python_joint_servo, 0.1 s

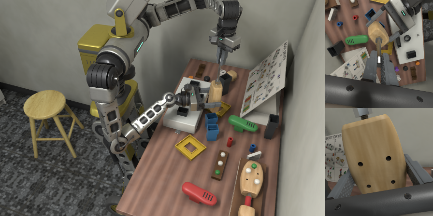R joints 4 12 -49 117 -52 -38 57, 447 20 206, 94 34 0, 34 -94 0, 83. L joints 113 13 -86 79 110 -103 124, 441 18 398, 0 0 -100, -83 56 0, 9. Torso joints 466. Base. Camera 470 -921 1037, -20 69 -70, 96 27 -1
right.servo_j([0.063, 0.215, -0.858, 2.045, -0.905, -0.668, 0.994])
right.gripper.move(0.083)
left.servo_j([1.966, 0.229, -1.497, 1.371, 1.921, -1.800, 2.170])
left.gripper.move(0.009)
torso.move(0.466)
base.move(0.000, 0.000, 0.000)

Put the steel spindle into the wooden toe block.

right.servo_j([0.062, 0.215, -0.857, 2.045, -0.909, -0.666, 0.995])
right.gripper.move(0.073)
left.servo_j([1.961, 0.230, -1.492, 1.372, 1.916, -1.801, 1.700])
left.gripper.move(0.000)
